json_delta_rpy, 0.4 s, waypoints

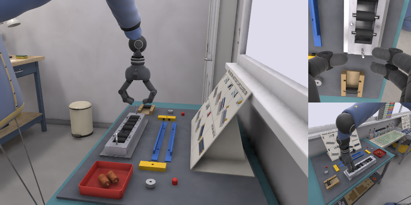R 680 117 105, 0 -1 -100, -98 21 0, 40, tips 0 -32 158, 15 30 160, -15 31 160. Base. Camera 665 -941 442, 8 95 -30, 100 -8 1

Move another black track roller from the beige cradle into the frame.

{"arm": {"position": {"x": 49.3, "y": 147.2, "z": -17.9}, "rotation": {"roll": 0.2, "pitch": 0.0, "yaw": -1.2}, "grip": 0.27, "thumb": {"thumb_x": 0.0, "thumb_y": -0.4, "thumb_z": 0.8}, "index": {"index_x": 0.0, "index_y": -0.3, "index_z": -0.2}, "middle": {"middle_x": 0.0, "middle_y": 0.1, "middle_z": 0.4}}}
